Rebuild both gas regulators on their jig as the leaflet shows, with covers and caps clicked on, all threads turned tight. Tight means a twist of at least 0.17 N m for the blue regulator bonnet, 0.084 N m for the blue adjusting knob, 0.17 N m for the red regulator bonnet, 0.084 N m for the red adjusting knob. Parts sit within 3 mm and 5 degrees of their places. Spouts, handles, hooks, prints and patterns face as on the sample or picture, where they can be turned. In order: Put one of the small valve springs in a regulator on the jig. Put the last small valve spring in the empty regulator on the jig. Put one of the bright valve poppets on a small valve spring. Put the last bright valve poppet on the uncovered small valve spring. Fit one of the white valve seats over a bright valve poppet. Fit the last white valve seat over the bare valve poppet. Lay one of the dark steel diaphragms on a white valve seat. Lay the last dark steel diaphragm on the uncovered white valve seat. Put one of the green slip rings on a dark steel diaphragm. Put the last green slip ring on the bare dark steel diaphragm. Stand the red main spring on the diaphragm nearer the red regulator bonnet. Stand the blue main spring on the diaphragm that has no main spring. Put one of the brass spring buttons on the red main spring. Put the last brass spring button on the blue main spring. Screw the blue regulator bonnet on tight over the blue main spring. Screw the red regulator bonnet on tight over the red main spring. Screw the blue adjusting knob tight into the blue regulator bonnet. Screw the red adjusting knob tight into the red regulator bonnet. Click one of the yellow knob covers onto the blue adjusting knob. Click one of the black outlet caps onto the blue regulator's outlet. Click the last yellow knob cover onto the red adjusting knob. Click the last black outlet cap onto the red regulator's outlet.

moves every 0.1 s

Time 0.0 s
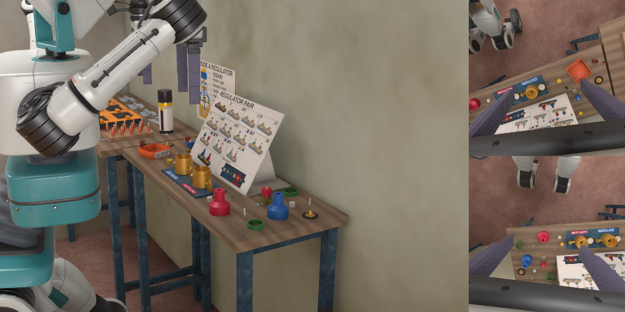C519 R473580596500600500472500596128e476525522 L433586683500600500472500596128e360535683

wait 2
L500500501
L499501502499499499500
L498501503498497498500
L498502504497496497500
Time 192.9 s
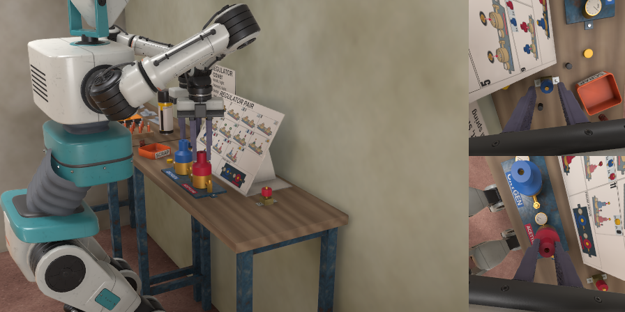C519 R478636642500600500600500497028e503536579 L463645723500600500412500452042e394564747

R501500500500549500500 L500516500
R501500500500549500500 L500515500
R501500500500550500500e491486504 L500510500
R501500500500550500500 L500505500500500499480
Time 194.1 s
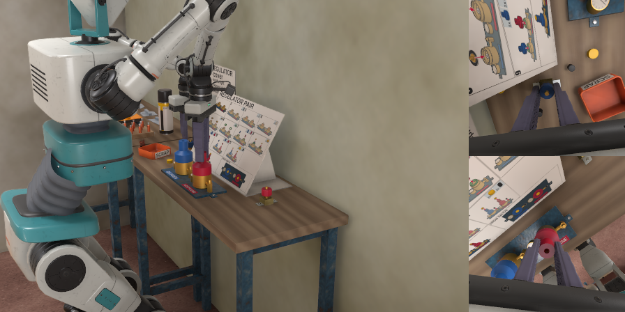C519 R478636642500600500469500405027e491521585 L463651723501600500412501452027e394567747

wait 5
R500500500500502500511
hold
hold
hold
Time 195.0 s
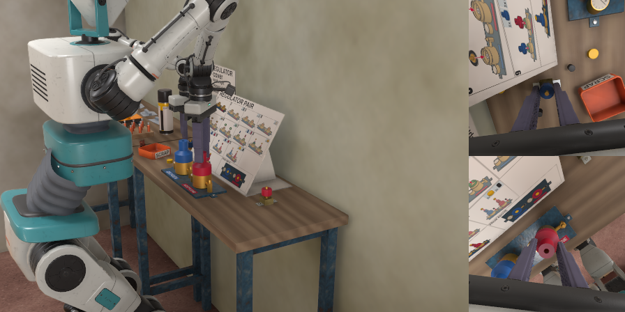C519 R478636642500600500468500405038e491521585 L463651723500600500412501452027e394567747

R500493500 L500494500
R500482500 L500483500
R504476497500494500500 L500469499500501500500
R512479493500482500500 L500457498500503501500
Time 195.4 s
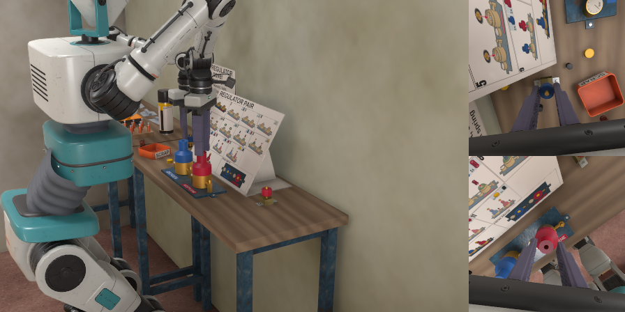C519 R478631642500600500469500405038e490519581 L463646723501600500412501452027e393564747

R519488488500469500504 L501454495500505501500e500480497
R525499485500458500500 L502457490500506501500e503480496
R527506484500452500500 L502466480500506500500e507484495
R528510483499449500500 L501478467500506500500
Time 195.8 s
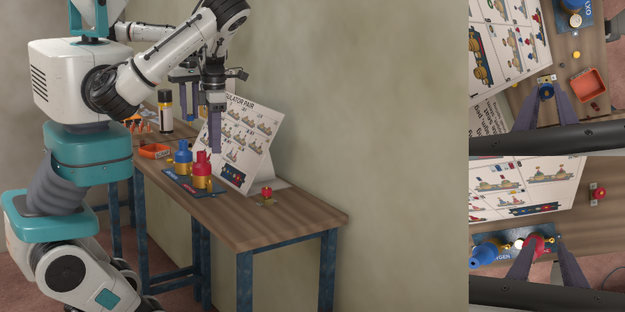C519 R487627636500600501520501402042e498526569 L464626720500600500409501459027e394556746

R528512483499449499500 L499488456500506501500
R527512484500449499500e512521478 L499495450499506500500
R527511484500449500500e509519479 L498499448499507500500
R527511484500449500500e507519480 L498499448499507500500
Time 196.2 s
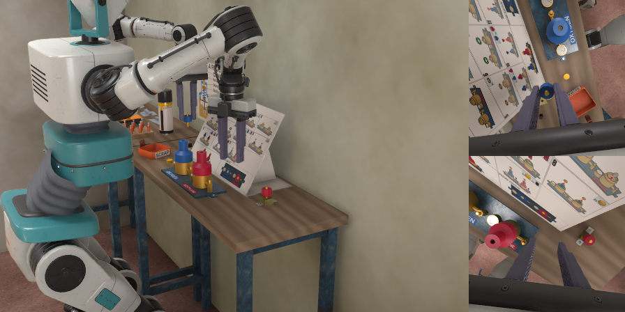C519 R501632628500600500588500453042e504537559 L463622697500600501405500469027e403552742

R527512483500449500500e506519480 L498500448499507500500
R527512483500449499500e505519481 L498500449499507500500
R527511484500449499500e503517483 L498501456499505500500
R528512484500449500500e502516485 L498503467
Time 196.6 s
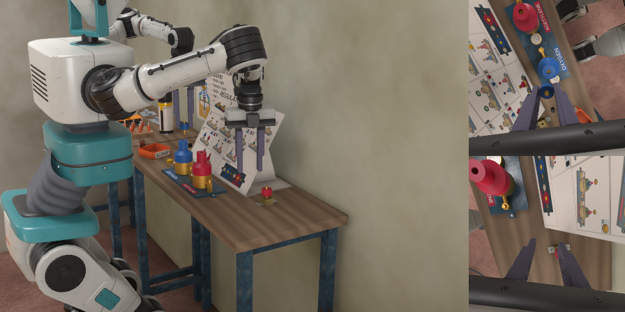C519 R513638621500600500596500528042e506545550 L462622675500600500402500479027e416549734

R526512484500457500500 L499503480500501500500
R522512486500471499500 L500501492
R515509491500485499500e502512493 L500500498499500500500
R507504496
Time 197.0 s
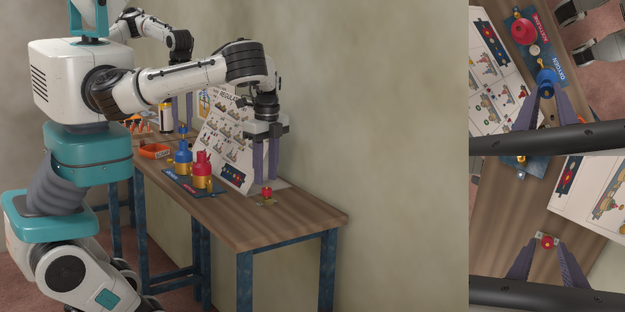C519 R523643615500600500573500569042e507551545 L462623670500600500402500479027e420549732

R501501499499499500500 L500500501
hold
R500500501500500500500
hold
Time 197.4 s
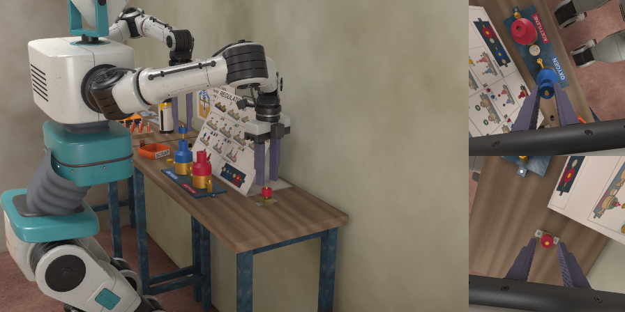C519 R523643615500600500572500569042e507552545 L462623670500600500402500479027e419549732

L500501500
L500503500500498500500
L500505500
L500507500
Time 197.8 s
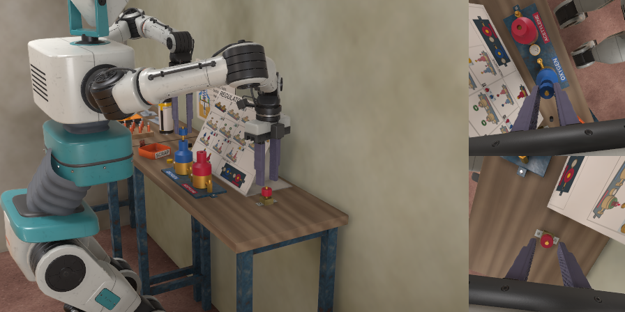C519 R523643615500600500572500569042e507552545 L462624670500600500403500478027e420549732

L500507500
L500505500
L500503500
hold
hold
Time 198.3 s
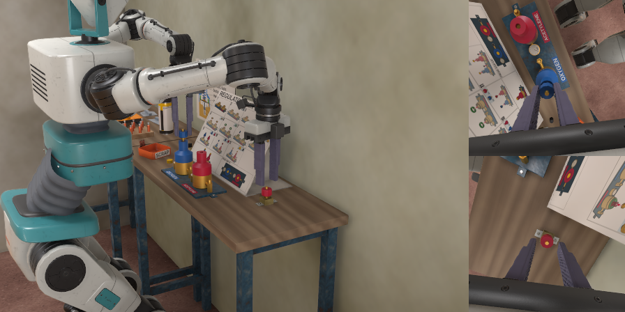C519 R523643615500600500572500569042e507552545 L462626670500600500403500478027e420550732

L500502500500523500500
L500502500500546500500
L500502500500554500500e502507500
L500502500500555500500
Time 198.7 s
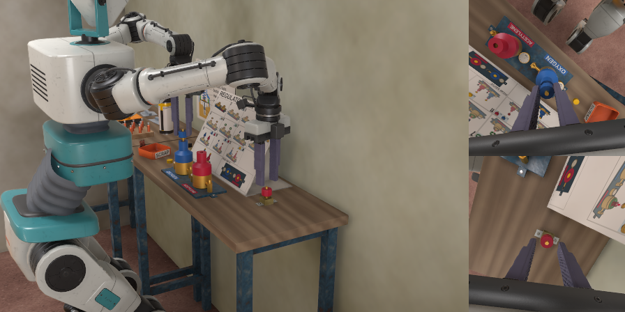C519 R523643615500600500572500569042e507552545 L462626670500600500402500521027e420553732

L500502500500555500500
L500502500500555500500
L500502500501555500500e502508501
L500502499501555500500
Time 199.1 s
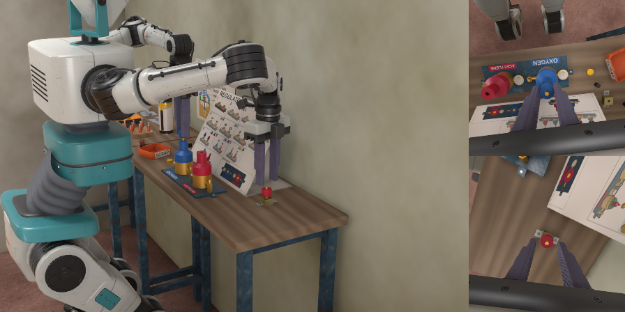C519 R523643615500600500572500569042e507552545 L462626670500600500459500591027e421556733

L500502499500555500500e502507500
L500502499500555500500
L500502499500556500500
L500502499500556500500e501504500
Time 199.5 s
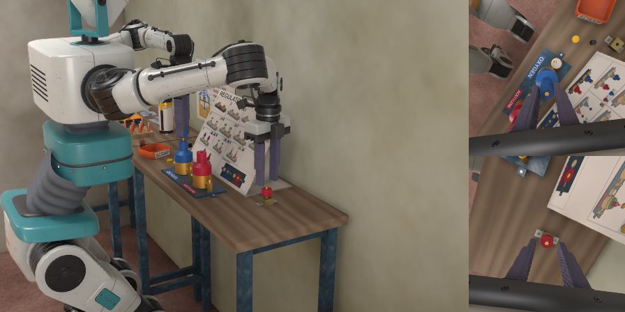C519 R523643615500600500572500569042e507552545 L462626670500600500540500592027e421560734

L500502499500555500500
L500502499500555500500
L500502499500555500500
L500502499500556499500
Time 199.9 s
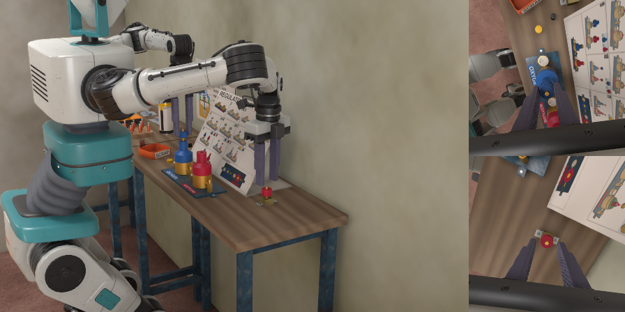C519 R523643615500600500572500569042e507552545 L462626671500600500595501532027e422562734

L500502499500556499500e500505501
L500502499500555500500
L500502499500555499500
L500502499500555499500
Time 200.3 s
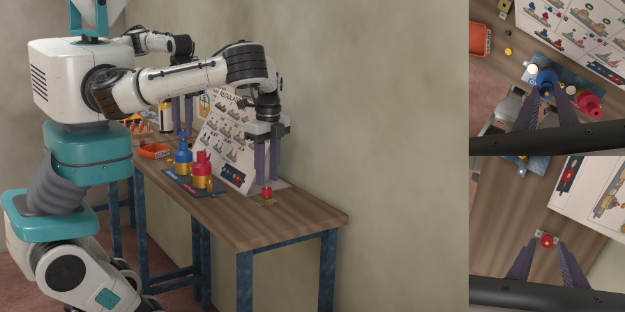C519 R523643615500600500572500569042e507552545 L462626671500600500587500451027e422564734

L500502499500555500500e500504501
L500502499500556500500
L500502499500556500500
L500502499500555500500
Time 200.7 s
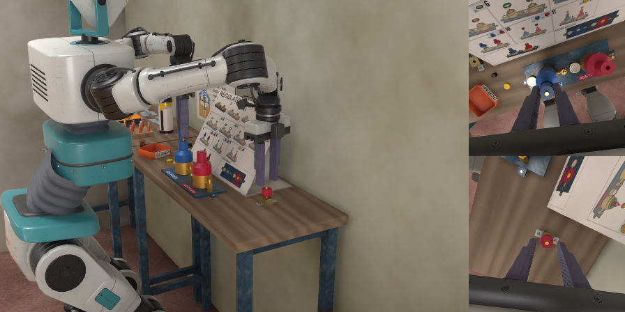C519 R523643615500600500572500569042e507552545 L462626670500600500522500402027e423566733

L500502499500555500500e501504499
L500502499500553500500
L500502499500544500500
L500502499500532500500
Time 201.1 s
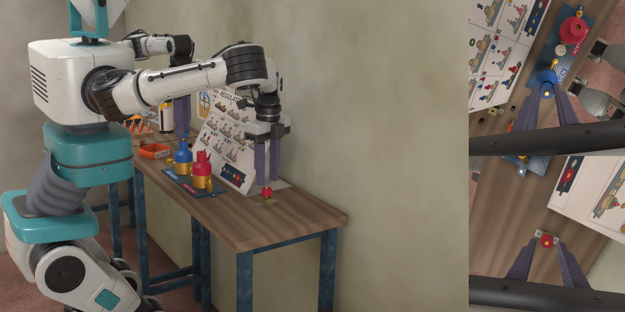C519 R523643615500600500572500569042e507552545 L462626670500600500449500414027e423568733

L500502499500517500500
L500502500500506500500
hold
hold
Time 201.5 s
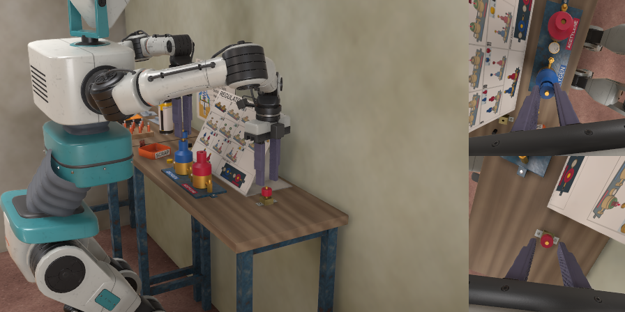C519 R523643615500600500572500569042e507552545 L462626670500600500437500423027e423569733

L500502499500502500511
L500502499500503500500
hold
L500502500500498500500
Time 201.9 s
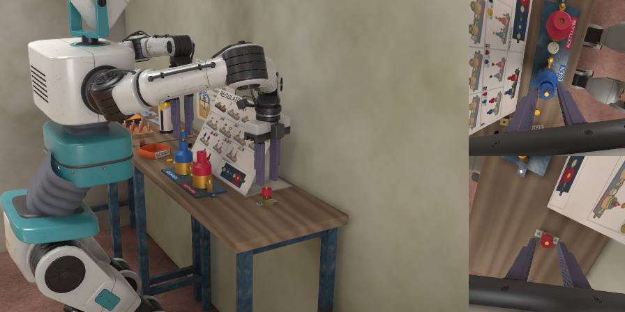C519 R523643615500600500572500569042e507552545 L462627670500600500435500424038e423569733

L500501500500478500500e499497501
L500500500500457500500
L500500500500448500500
L500500500500446500500e499493500
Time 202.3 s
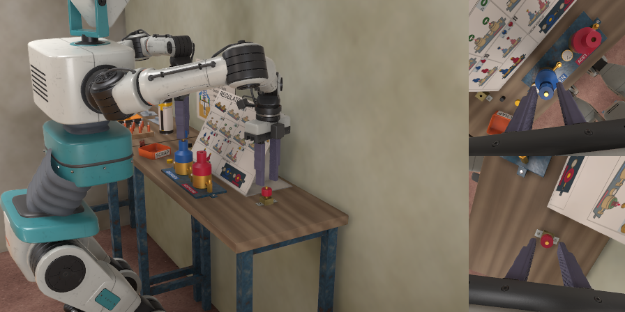C519 R523643615500600500572500569042e507552545 L462627670500600500493500400038e423568733

L500500500500445500500
L500499500500445500500
L500500501500446500500
L500500501500446500500
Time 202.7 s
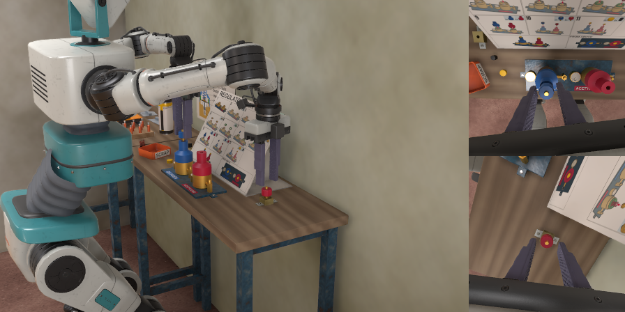C519 R523643615500600500572500569042e507552545 L462627670500600500569500428038e422566734

L500500500500446500500e499492500
L500500500500446500500
L500500500500445500500
L500500500500445500500
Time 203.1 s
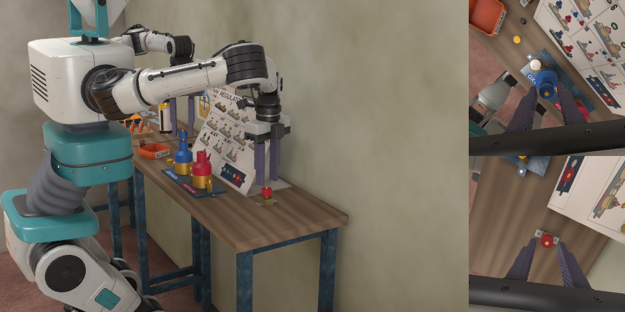C519 R523643615500600500572500569042e507552545 L462627670500600500600500492038e422563734

L500500500500446500500
L500500500500446500500e499494500
L500500500500446500500
L500500500500446500500
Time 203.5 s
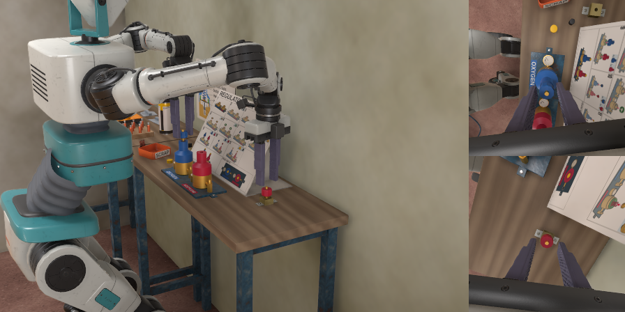C519 R523643615500600500572500569042e507552545 L462627670500600500566500575038e422561733

L500500500500446500500e499492499
L500500500500446500500
L500500499500445500500
L500500500499445500500
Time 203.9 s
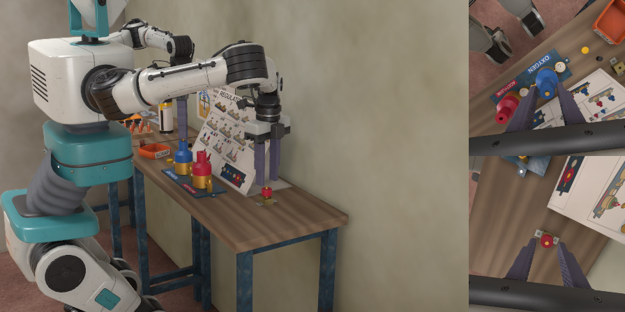C519 R523643615500600500572500569042e507552545 L462627670500600500488500599038e421558733

L500500500499446500500e498491499
L500500500500446500500
L500500500500446500500
L500500500500446500500
